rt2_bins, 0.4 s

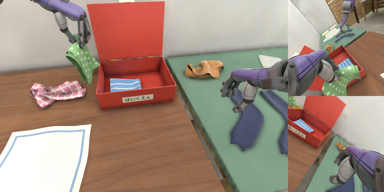R 488 -224 133, 0 0 -100, 98 18 0, 42, tips 15 18 124, 21 76 126, 4 75 125, -13 76 122. L 596 254 236, 0 0 -100, -25 97 0, 0, tips 14 -35 125, 22 -50 126, 4 -50 125, -13 -47 121. Base. Head 6 46. Camera 193 8 431, 69 7 -72, 10 -100 0

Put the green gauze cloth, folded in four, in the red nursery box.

0 128 128 128 128 128 128 143 128 128 128 128 128 128 128 128 128 128 128 128 125 140 109 128 128 128 255 128 128 128 128 128 128 128 128 128 128 128 128 128 128 128 128 128
